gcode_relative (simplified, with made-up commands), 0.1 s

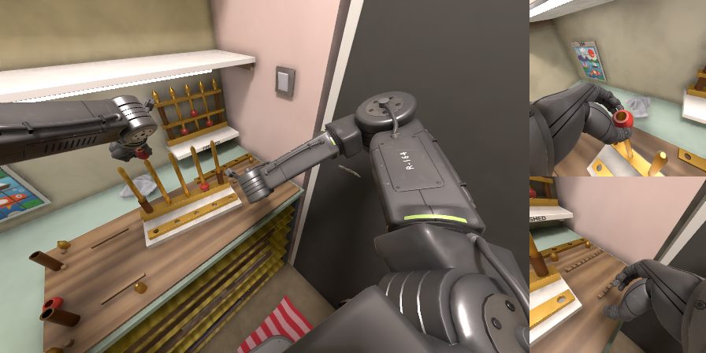R 523 -201 144, 38 20 -90, 48 -88 0, 34, tips 13 16 105, 20 62 105, 5 63 105, -8 34 55, -18 33 49. L 683 84 295, 45 -22 -86, -44 -90 0, 28, tips 13 -18 104, 19 -58 105, 5 -58 106, -8 -36 47, -18 -35 42. Base. Camera 129 -40 591, 66 -34 -67, -46 -89 0

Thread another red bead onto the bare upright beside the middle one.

T1 G91 G1 X0.0 Y0.0 Z0.0 A0.0 B0.0 C0.0 S34.5
T2 G91 G1 X-0.3 Y0.5 Z-6.6 A0.0 B0.0 C0.0 S12.8
